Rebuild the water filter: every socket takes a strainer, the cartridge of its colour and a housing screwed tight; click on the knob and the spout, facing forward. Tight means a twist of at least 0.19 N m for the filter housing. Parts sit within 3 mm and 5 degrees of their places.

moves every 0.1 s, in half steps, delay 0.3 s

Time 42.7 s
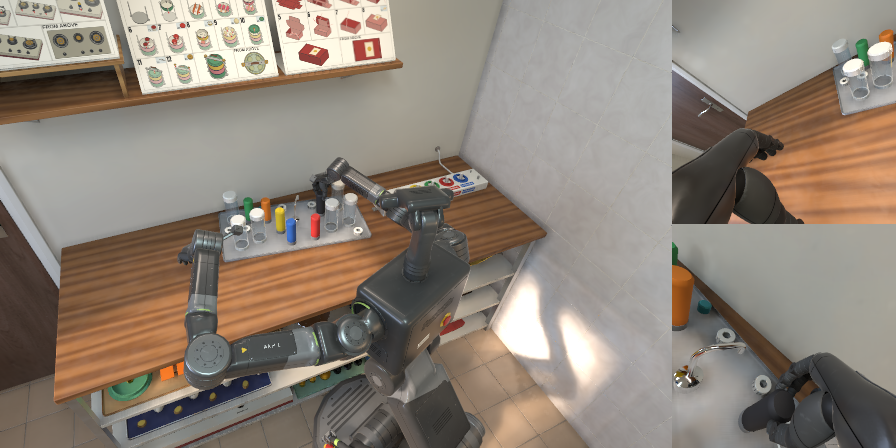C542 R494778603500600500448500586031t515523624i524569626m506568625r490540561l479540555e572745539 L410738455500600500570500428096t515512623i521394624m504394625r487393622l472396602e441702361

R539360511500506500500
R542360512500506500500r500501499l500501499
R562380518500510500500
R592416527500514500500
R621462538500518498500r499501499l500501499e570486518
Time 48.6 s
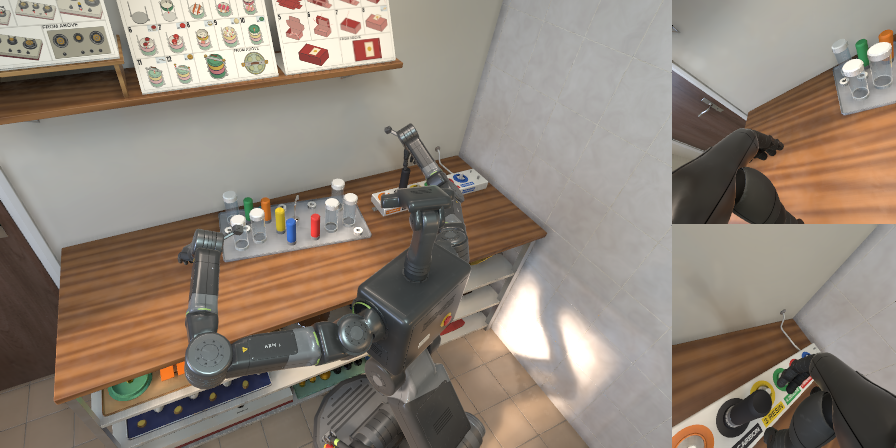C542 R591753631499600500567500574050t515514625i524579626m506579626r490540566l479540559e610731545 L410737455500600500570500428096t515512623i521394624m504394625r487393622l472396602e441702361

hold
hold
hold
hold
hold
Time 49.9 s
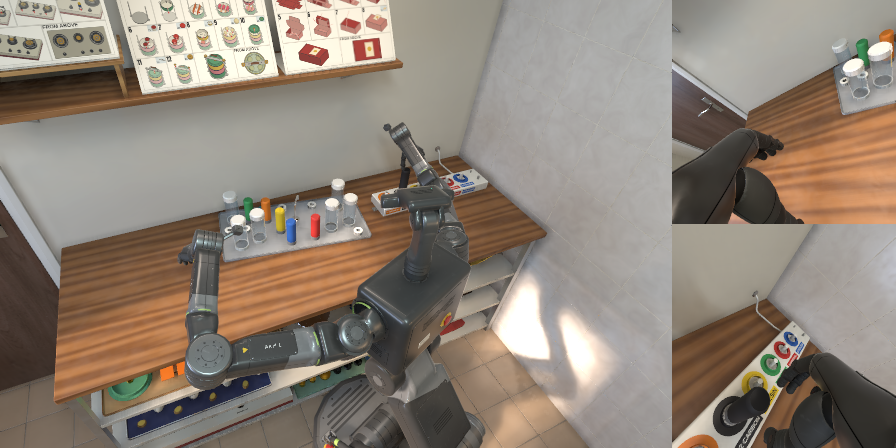C542 R591754630500600500583500555050t515514625i524579626m506579626r490540566l478539560e602729547 L410737454500600500570500429096t515512623i521394624m504394625r487393622l472396602e441702360

B504508566
B504508572
B504509574
B504509573
B504508567
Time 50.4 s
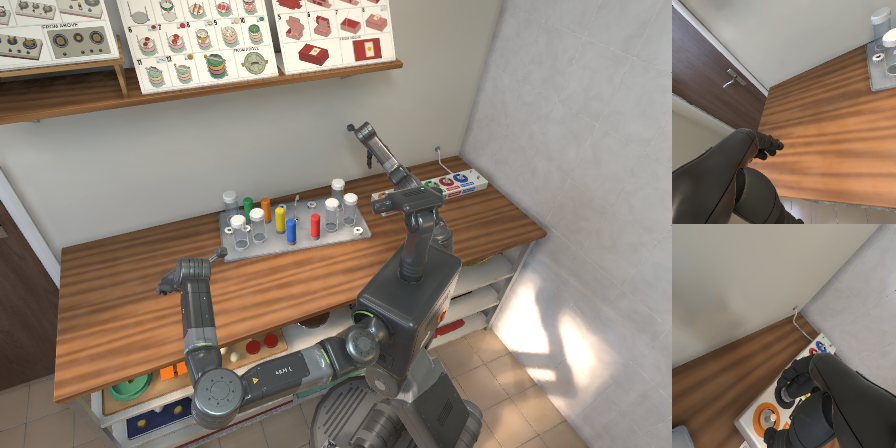C542 R547754630500600500571500570050t515514625i524579626m506579626r490540566l478539560e578729551 L403738424500600500583500443096t515512623i521394624m504394625r487393622l472396602e450702340

B503507558
B502505546
B502504532
B501502518
hold
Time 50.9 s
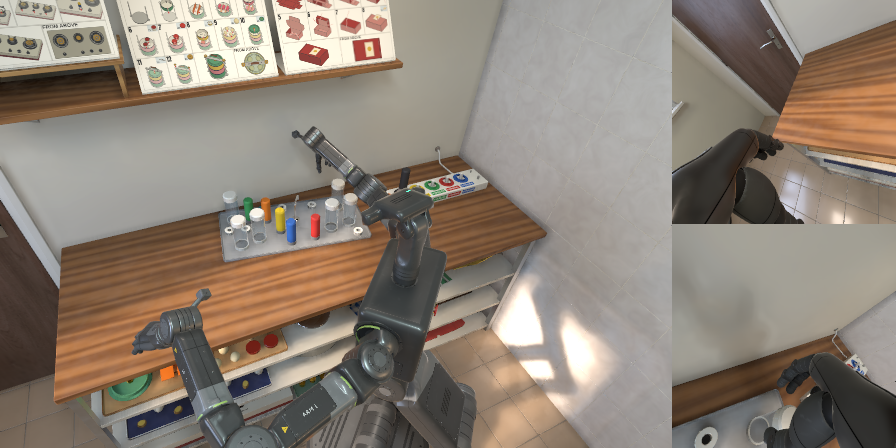C542 R497754620500600500554500584050t515514625i524579626m506579626r490540566l478539560e541729550 L403738387500600500593500463096t515512623i521394624m504394625r487393622l472396602e470702314

hold
R502502500 B500500500
R502518498
R500542498
R502572498
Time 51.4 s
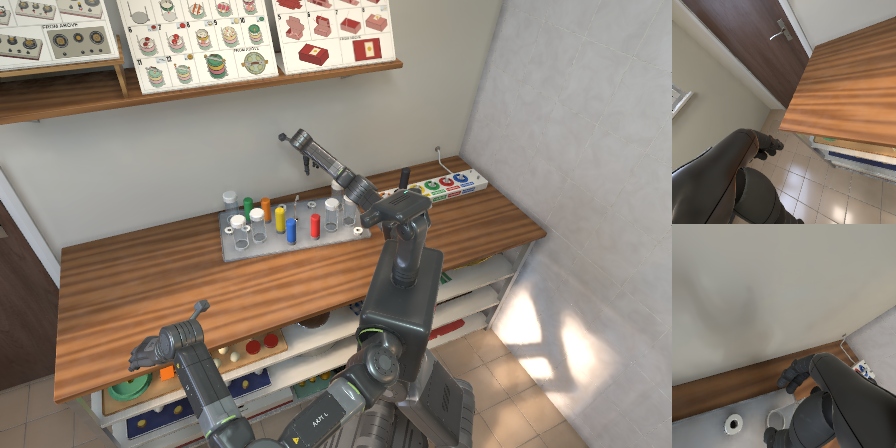C542 R484754616500600500548500588050t515514625i524579626m506579626r490540566l478539560e532729548 L405737377500600500595500469096t515512623i521394624m504394625r487393622l472396602e476702308

R502596500
R502616500
R502624500
R502618498
R502602498
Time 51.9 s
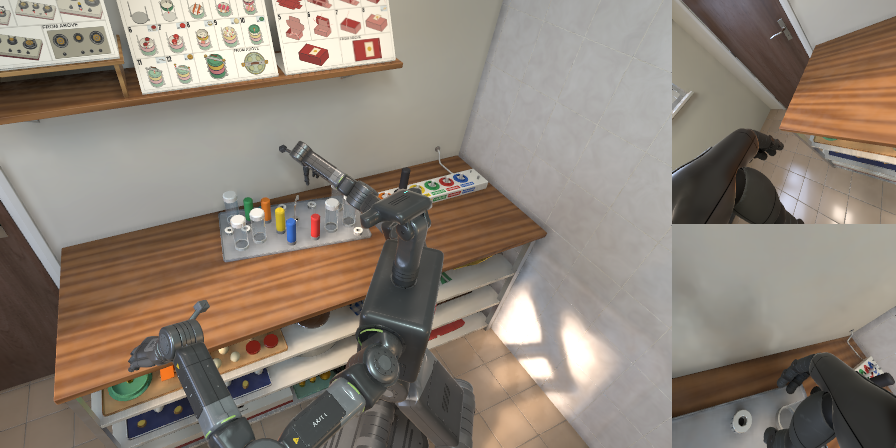C542 R484771616500600500548500588050t515514625i524579626m506579626r490540566l478539560e534736547 L405738377500600500595500469096t515512623i521394624m504394625r487393622l472396602e476702308

R502574498
R502548498
R502522498
hold
hold
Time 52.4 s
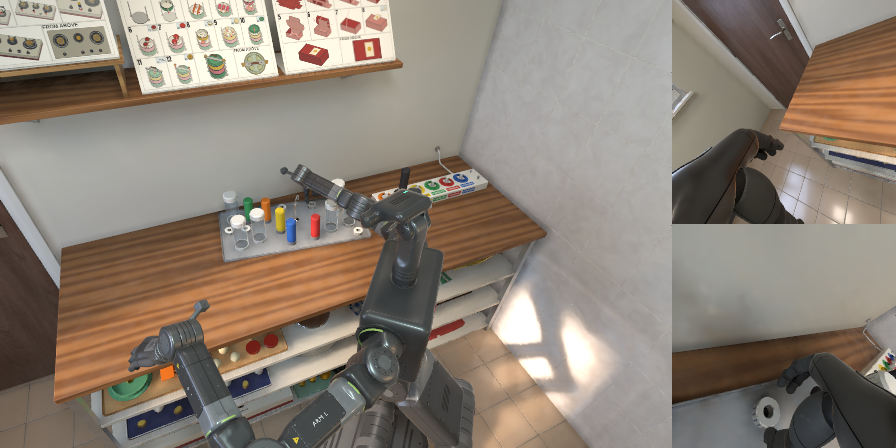C542 R484796616500600500548500588050t515514625i524579626m506579626r490540566l478539560e534746544 L405738377500600500595500469096t515512623i521394624m504394625r487393622l472396602e476702308

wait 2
R500510498
R502522498
R502528498
R504524499
hold
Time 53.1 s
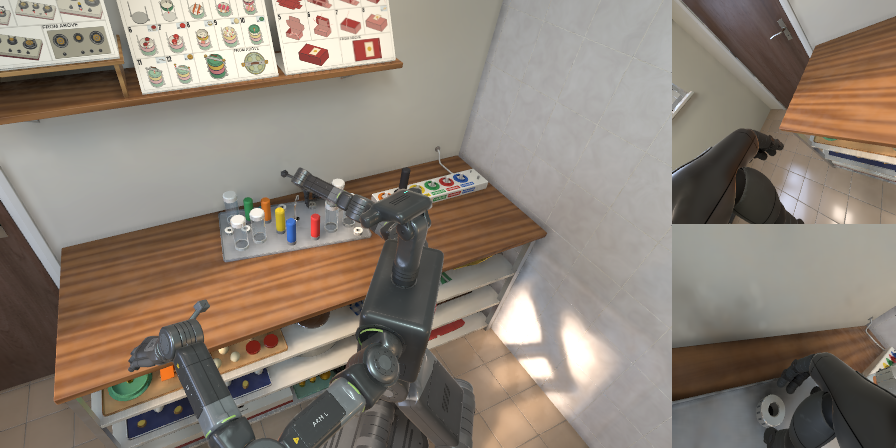C542 R484800616500600500548500588050t515514625i524579626m506579626r490540566l478539560e534748543 L405737377500600500595500469096t515512623i521394624m504394625r487393622l472396602e476702308

R502504498
hold
hold
R500496498
R500496498e503490505
Re506482510
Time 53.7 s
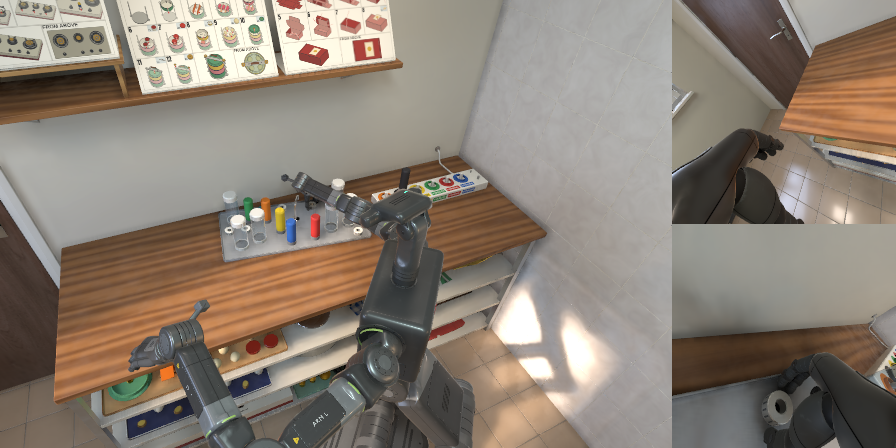C542 R484804616500600500548500588050t515514625i524579626m506579626r490540566l478539560e533749542 L405737377500600500595500469096t515512623i521394624m504394625r487393622l472396602e476702308

Re508478512
Re506478512
Re504478511
Re502478511
Re502478509
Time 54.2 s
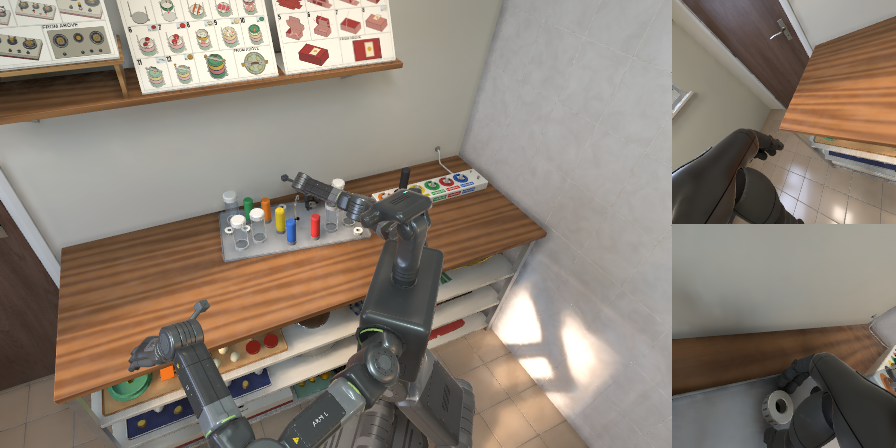C542 R484804616500600500548500588050t515514625i524579626m506579626r490540566l478539560e534747544 L405738377500600500595500469096t515512623i521394624m504394625r487393622l472396602e476702308

Re500476508
Re500476508
Re498478508
Re497478505
Re497478505
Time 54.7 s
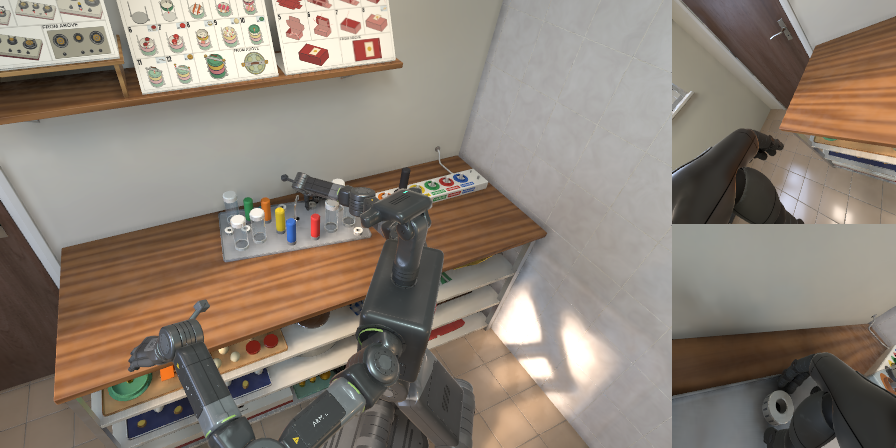C542 R484804616500600500548500588050t515514625i524579626m506579626r490540566l478539560e534741546 L405737377500600500595500469096t515512623i521394624m504394625r487393622l472396602e476702308

Re495478505
hold
hold
hold
Rt500503500i500496500m500497500
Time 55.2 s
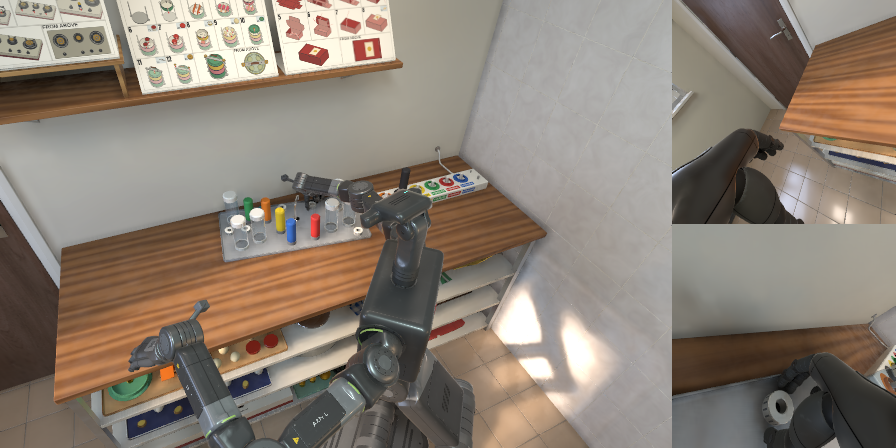C542 R484804616500600500548500588050t515514625i524579626m506579626r490540566l478539560e534736547 L405738377500600500595500469096t515512623i521394624m504394625r487393622l472396602e476702308

Rt500505500i500494500m500494500
Rt500505500i500494500
Rt500505500i500493500m500494500
Rt500505500i500493500m500494500
Rt500505500i500492500m500494500
Rt500501499i499497499m500499499
